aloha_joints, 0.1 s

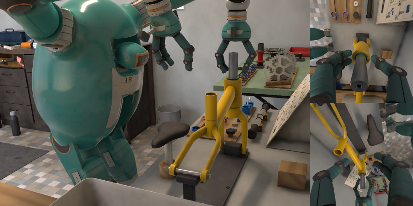R joints 105 83 -70 127 111 -71 -92, 384 -146 361, 12 33 -94, -94 34 0, 58, tips 0 -38 145, 12 37 147, -12 37 147. L joints 120 53 -97 97 -67 77 64, 472 100 304, -2 -1 -100, 100 2 -2, 44, tips 0 31 145, 12 -30 146, -12 -31 147. Torso joints 463. Base. Camera 743 -920 522, -47 83 -30, 88 47 -6
[2.097, 0.928, -1.685, 1.693, -1.165, 1.347, 1.123, 0.35, 0.000, 0.031, 0.145, 0.012, -0.030, 0.146, -0.012, -0.031, 0.147, 1.833, 1.449, -1.223, 2.222, 1.945, -1.231, -1.600, 0.46, 0.000, -0.038, 0.145, 0.012, 0.037, 0.147, -0.012, 0.037, 0.147, 0.463, 0.000, 0.000, 0.000]

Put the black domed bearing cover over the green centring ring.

[2.092, 0.995, -1.685, 1.725, -1.168, 1.361, 1.091, 0.35, 0.000, 0.031, 0.145, 0.012, -0.030, 0.146, -0.012, -0.031, 0.147, 1.832, 1.449, -1.223, 2.222, 1.945, -1.231, -1.601, 0.46, 0.000, -0.037, 0.145, 0.012, 0.037, 0.147, -0.012, 0.037, 0.147, 0.463, 0.000, 0.000, 0.000]
